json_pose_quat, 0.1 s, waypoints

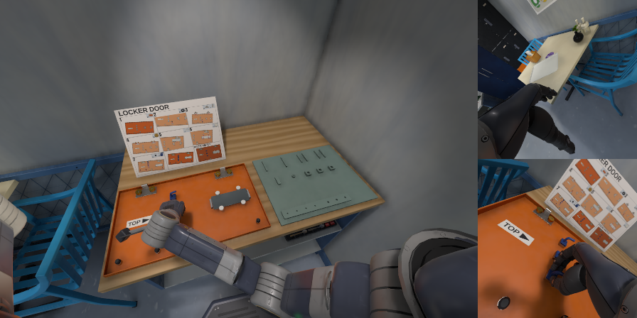R 432 164 35, 2 2 -100, 99 10 2, 9, tips 14 34 124, 23 58 125, 6 58 124, -10 40 66, -22 39 60. L 108 604 222, 0 0 -100, -43 -90 0, 96, tips 15 12 123, 21 -106 124, 4 -106 125, -13 -107 122, -28 -104 102. Base. Camera 107 -15 668, 67 -13 -73, -19 -98 0
{"right": {"position": [0.432, 0.164, 0.035], "rotation": [0.002, 0.670, 0.742, 0.014], "gripper": 0.009, "thumb": [0.014, 0.034, 0.124], "index": [0.023, 0.058, 0.125], "middle": [0.006, 0.058, 0.124], "ring": [-0.010, 0.040, 0.066], "little": [-0.022, 0.039, 0.060]}, "left": {"position": [0.108, 0.604, 0.222], "rotation": [0.001, -0.976, 0.219, 0.000], "gripper": 0.096, "thumb": [0.015, 0.012, 0.123], "index": [0.021, -0.106, 0.124], "middle": [0.004, -0.106, 0.125], "ring": [-0.013, -0.107, 0.122], "little": [-0.028, -0.104, 0.102]}, "base": [0.000, 0.000, 0.000]}

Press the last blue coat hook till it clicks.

{"right": {"position": [0.432, 0.164, 0.045], "rotation": [0.002, 0.670, 0.743, 0.001], "gripper": 0.055, "thumb": [0.017, 0.014, 0.124], "index": [0.025, 0.086, 0.125], "middle": [0.006, 0.087, 0.125], "little": [-0.021, 0.039, 0.060]}, "left": {"position": [0.110, 0.606, 0.222], "rotation": [0.001, -0.975, 0.221, 0.002]}}
